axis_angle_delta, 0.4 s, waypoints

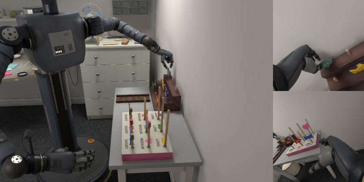R 545 -212 126, -39 80 -46, 88 47 8, 96, tips 15 -12 123, 21 106 124, 4 106 125, -13 107 122, -28 104 102. L 318 632 183, 14 16 -98, -65 -73 -21, 5, tips 15 -33 125, 16 -61 126, 6 -44 74, -10 -40 66, -21 -39 60. Base. Camera 1164 -497 719, -64 62 -46, 70 71 -1

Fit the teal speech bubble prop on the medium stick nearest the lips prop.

right position: 0.0 0.0 0.0
left position: 0.0 0.0 -2.3; rotation: -0.10 -0.16 0.98 0.4; gripper: 0.5; thumb: 0.0 0.0 0.0; index: 0.0 0.0 0.0; middle: 0.0 0.0 0.0; little: 0.0 0.0 0.0
